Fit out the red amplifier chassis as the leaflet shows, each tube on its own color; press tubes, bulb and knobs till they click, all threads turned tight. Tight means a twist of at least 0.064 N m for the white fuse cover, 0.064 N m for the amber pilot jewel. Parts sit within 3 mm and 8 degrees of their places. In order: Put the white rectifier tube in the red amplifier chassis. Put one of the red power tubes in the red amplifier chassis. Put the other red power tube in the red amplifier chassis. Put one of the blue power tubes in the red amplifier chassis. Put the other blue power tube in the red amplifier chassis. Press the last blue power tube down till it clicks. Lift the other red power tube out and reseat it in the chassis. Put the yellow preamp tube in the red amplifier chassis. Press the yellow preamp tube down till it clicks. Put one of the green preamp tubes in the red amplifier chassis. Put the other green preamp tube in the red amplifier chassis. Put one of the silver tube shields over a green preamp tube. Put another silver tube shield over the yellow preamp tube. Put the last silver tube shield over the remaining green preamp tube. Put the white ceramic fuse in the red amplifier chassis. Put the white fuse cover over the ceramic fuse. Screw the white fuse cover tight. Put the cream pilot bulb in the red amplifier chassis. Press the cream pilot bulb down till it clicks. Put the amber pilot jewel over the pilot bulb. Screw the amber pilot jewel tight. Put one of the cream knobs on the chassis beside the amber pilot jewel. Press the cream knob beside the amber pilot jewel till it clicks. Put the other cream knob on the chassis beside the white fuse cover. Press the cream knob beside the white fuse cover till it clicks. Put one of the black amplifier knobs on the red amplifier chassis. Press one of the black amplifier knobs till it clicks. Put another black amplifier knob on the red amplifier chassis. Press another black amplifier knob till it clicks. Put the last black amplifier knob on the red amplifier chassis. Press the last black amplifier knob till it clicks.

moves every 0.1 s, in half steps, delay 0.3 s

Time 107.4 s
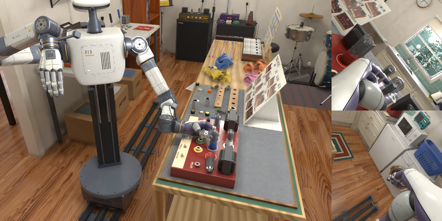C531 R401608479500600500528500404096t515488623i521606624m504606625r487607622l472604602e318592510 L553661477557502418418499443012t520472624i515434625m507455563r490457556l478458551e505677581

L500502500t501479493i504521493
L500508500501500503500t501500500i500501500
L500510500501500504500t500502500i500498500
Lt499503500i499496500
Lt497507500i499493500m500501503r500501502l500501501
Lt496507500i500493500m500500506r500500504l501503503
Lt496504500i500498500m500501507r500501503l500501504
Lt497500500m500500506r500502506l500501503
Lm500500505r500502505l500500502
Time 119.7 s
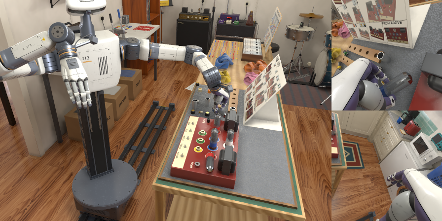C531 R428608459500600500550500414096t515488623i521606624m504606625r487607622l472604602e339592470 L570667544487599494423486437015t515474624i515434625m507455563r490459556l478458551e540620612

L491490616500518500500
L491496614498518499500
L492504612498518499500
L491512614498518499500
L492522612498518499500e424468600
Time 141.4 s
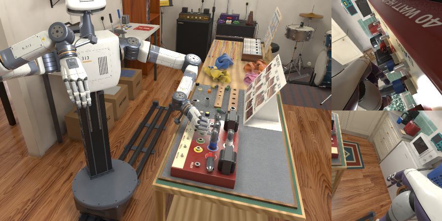C531 R428608460500600500550500414096t515488623i521606624m504606625r487607622l472604602e339592470 L556664490593526474526502596012t506472623i515435625m506455563r490457556l478458551e538632604

hold
hold
hold
hold
hold
hold
Lt512461483
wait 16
Lt511461483
hold
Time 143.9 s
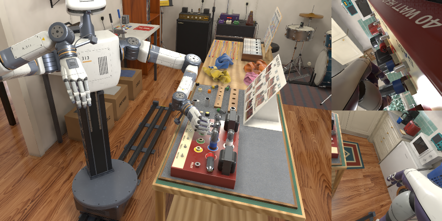C531 R428608460500600500550500414096t515488623i521606624m504606625r487607622l472604602e339592470 L556664490593526474526502596011t505471623i515435625m506455563r490457556l478458551e538633604

hold
hold
hold
hold
hold
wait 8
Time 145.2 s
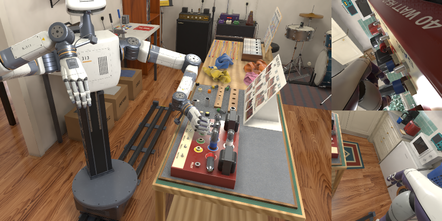C531 R428608460500600500550500414096t515488623i521606624m504606625r487607622l472604602e339592470 L556664490593526474526502596011t505471623i515435625m506455563r490457556l478458551e538633604

hold
hold
hold
hold
hold
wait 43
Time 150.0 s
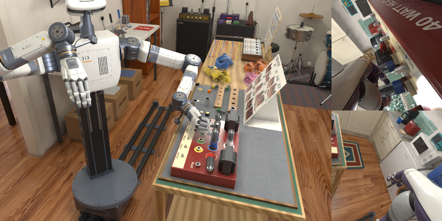C531 R428608460500600500550500414096t515488623i521606624m504606625r487607622l472604602e339592470 L556664490593526474526502596011t504471623i515435625m506455563r490457556l478458551e538633604

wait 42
Lt513461482
hold
hold
hold
hold
hold
hold
hold
hold
hold
hold
hold
hold
hold
hold
hold
hold
hold
hold
hold
hold
hold
hold
hold
hold
hold
hold
hold
hold
hold
hold
hold
hold
hold
Lt507477493i503523492
Lt500498500i500502500
Lt500502500i500498500
Lt501503500i501496500
Lt504508500i501492500m500500502r500501502l500501501
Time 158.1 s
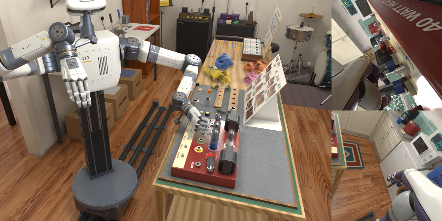C531 R428608460500600500550500414096t515488623i521606624m504606625r487607622l472604602e339592470 L556664490593526474526502596012t504471623i515435625m506455563r490457556l478458551e538633604

Lt508508501m500501506r500502503l501502504
Lt509505501i500497500m500502507r500503504l501503504
Lt506500501i499500500m500501507r500501506l501501505
Lm500500505r500500504
Lt502498500m500500504r500500504l500500503
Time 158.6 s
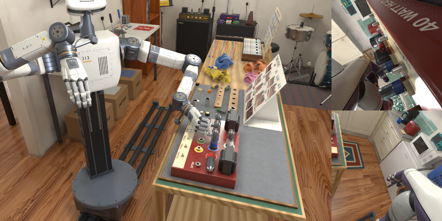C531 R428608460500600500550500414096t515488623i521606624m504606625r487607622l472604602e339592470 L556665490593526474526501596024t508480623i516427625m506455565r490458558l478459552e538633604

hold
L498500499r500500502l500500502
hold
Lr500500501l501500501
L499500502
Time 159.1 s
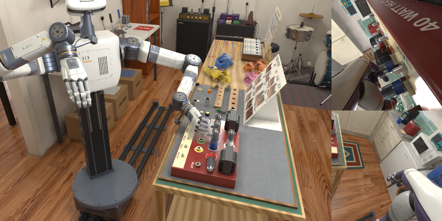C531 R428608460500600500550500414096t515488623i521606624m504606625r487607622l472604602e339592470 L556665490593526474526501596023t515480624i515426626m506457574r490460565l478461558e538633604

hold
L500488500
L500464500
L500436500
L500412500
L500410500500496506500
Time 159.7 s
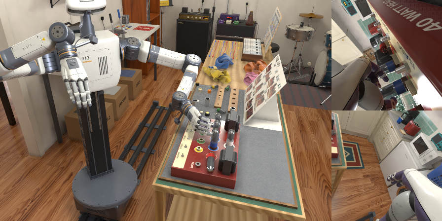C531 R428608460500600500550500414096t515488623i521606624m504606625r487607622l472604602e339592470 L556663490593526474526501596023t515479624i515426626m506457574r490460566l479461560e538632604

L501432498498490518500e506466489
L503462497496484528500
L503476497494482534500
L501482496494480534500
L503484499494480534500
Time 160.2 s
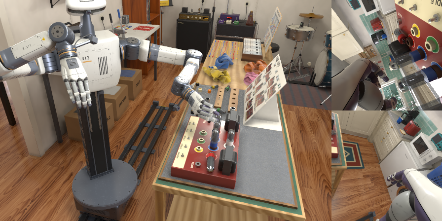C531 R428608460500600500550500413096t515488623i521606624m504606625r487607622l472604602e339592470 L556645490591535479520505598023t515479624i515426626m506457574r490460566l479461560e540624603

L503488499494482534500
L504488499494482534500
L503490497494482534500
L505492498494480534500
L504492499494480534500
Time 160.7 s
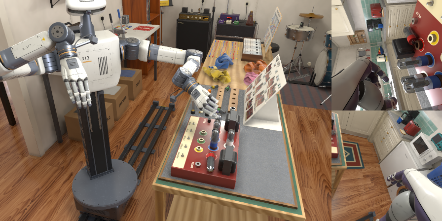C531 R428608460500600500550500414096t515488623i521606624m504606625r487607622l472604602e339592470 L556642490581558490503513599023t515479624i515426626m506457574r490460566l479461560e540622599

L504494499494480534500
L506496500495482532500
L506496500495482532500
L506498500494482534500e500488489
L506500500494480534500
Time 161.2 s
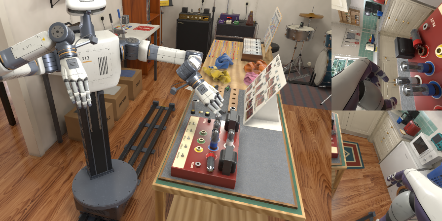C531 R428608460500600500550500414096t515488623i521606624m504606625r487607622l472604602e339592470 L557641490561579499482516597023t515479624i515426626m506457574r490460566l479461560e539621595

L506500500494480534500
L506502500494482534500
L506504500494482534500
L506508500495482532500
L506508500495482532500
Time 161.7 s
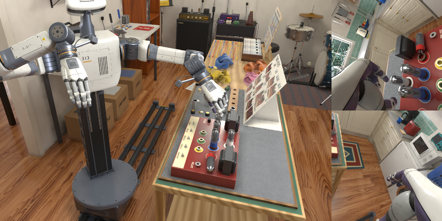C531 R428608460500600500550500414096t515488623i521606624m504606625r487607622l472604602e339592470 L557641491535594502462512592023t515479624i515426626m506457574r490460566l479461560e539620592

L506512500496484530500
L506512502495486526500
L504512501496488518500
L502508501498492512500
hold
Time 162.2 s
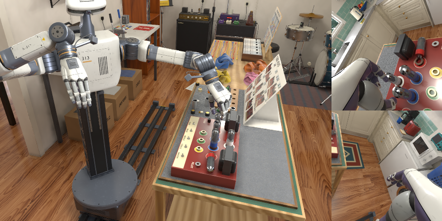C531 R428608460500600500550500414096t515488623i521606624m504606625r487607622l472604602e339592470 L558644491507600501447503585023t515479624i515426626m506457574r490460566l479461560e538621590

hold
L500500500
hold
L500502500
L503512499
L505524498
L505534498
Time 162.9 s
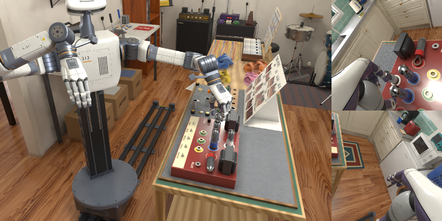C531 R428608460500600500550500414096t515488623i521606624m504606625r487607622l472604602e339592470 L558645491500600500443500582023t515479624i515426626m506457574r490460566l479461560e538622590

L504538499
L502534501498498499500
L500528500
L500518500
hold
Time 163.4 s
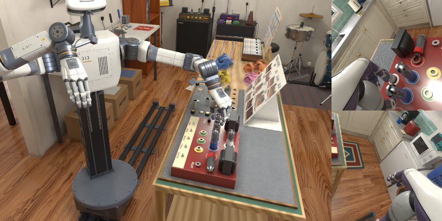C531 R428608460500600500550500414096t515488623i521606624m504606625r487607622l472604602e339592470 L559651490500600500443500582023t515479624i515426626m506457574r490460566l479461560e538624590

hold
hold
Lt500496500i500506500
hold
Lt500496500i500506500
Lt500497500i500506500
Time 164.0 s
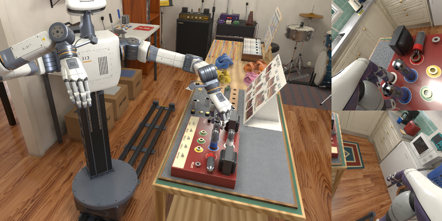C531 R428608460500600500550500414096t515488623i521606624m504606625r487607622l472604602e339592470 L559655490500600500442501582023t515479624i515427626m506457574r490460566l479461560e538626591

Lt500497500i500506500
Lt500495499i501507498
Lt502479494i504521492m500500498r500500498l500500498
Lt504464486i507533484m500500497r500500497
L500502500t505460482i507536481m500500497r500500497l501500497
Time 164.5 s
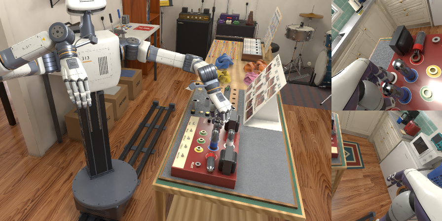C531 R428608460500600500550500414096t515488623i521606624m504606625r487607622l472604602e339592470 L559655490500600500442501582015t515476624i515434626m506457574r490460566l479461560e538626591

L498504499t505459482i508537481m500500497r500500497
L500508500m500500497r500500497l501499497
L500510500i508538480m500500497r500500497
L500514500m500500497r500500497l500500498
L500518500m500500497r500499497l500500498
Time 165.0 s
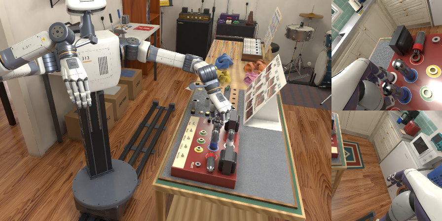C531 R428608460500600500550500414096t515488623i521606624m504606625r487607622l472604602e339592470 L559655490501600499442501582012t515474624i515436625m507457570r490460562l479461556e538626591

L500520500
L500524500m500500497r500499498l500499498
L502526501
L503530499
L501532498t505461482m500499499r499499499l500499499
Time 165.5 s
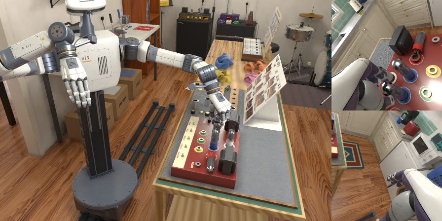C531 R427607460500600500550500414096t515488623i521606624m504606625r487607622l472604602e339592470 L558656490501600499442502582012t515473624i515436625m507456566r490459558l479460553e538626592

L501534498
L501538498
L501542498
L501544498
L501548498
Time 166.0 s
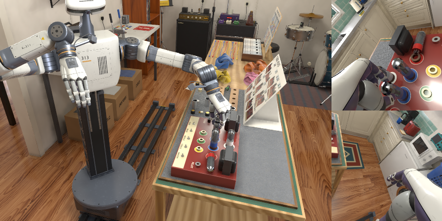C531 R427607460500600500550500414096t515488623i521606624m504606625r487607622l472604602e339592470 L558656490501600498442502581012t515472624i515435625m507456563r490458556l478458551e538627592

L504506495
hold
hold
hold
L501508498498500499500
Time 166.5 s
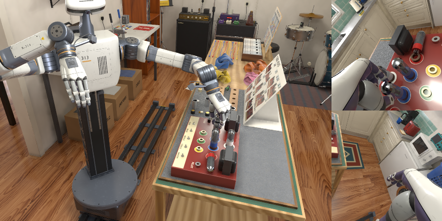C531 R427608460500600500550500413096t515488623i521606624m504606625r487607622l472604602e339592470 L559656491501600499442501582012t515472624i515435625m507455563r490458556l478458551e538627592

hold
L503502499502500501500
hold
hold
L501502498i507537481r500499499
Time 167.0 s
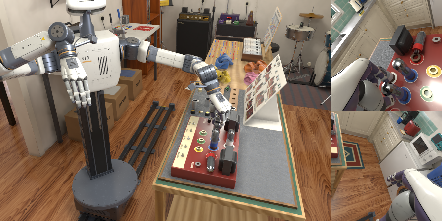C531 R428607460500600500550500414096t515488623i521606624m504606625r487607622l472604602e339592470 L559656490501600499442502582013t515473624i515436625m507455563r490458556l478458551e538627592

L501504498t502475492i504524491r500499500
L500506500t500496499i500504499r500501500
L498508499t500502500i500498500r500501500
Lt500503500i500497500
Lt500507500i500493500m500500502r500500502l500501501
L500502500499502502500i500492500m500501506r500501504
